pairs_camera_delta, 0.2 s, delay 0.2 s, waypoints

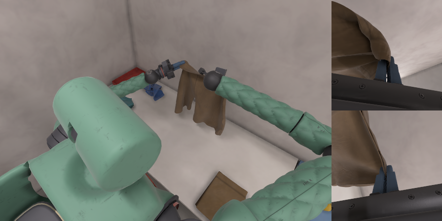R 296 -172 965, 42 -21 88, 24 -91 -33, 3. L 105 -285 1088, 92 -38 -6, -28 -56 -78, 4. Base. Camera 1124, 0 -68 -73

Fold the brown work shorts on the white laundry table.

R: position x=+0 y=+0 z=+0 rotation rx=+0.0 ry=+0.0 rz=-0.1 grip=-3 | L: position x=+2 y=+3 z=+3 rotation rx=-0.1 ry=-0.2 rz=+0.9 grip=-2 | base forward=+0 left=+0 turn_left=+0.0
